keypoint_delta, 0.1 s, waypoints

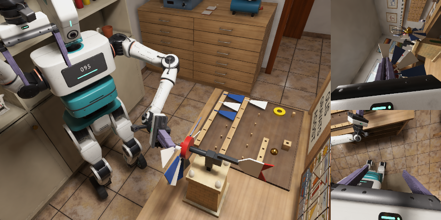R -408 372 597, 0 100 0, -75 0 -66, 128. L -27 599 445, 35 -38 -86, -22 86 -47, 4. Base. Camera 888, -5 69 72, 100 8 0

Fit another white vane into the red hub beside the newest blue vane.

R500500500 L508500496499497502497504498 B500500500
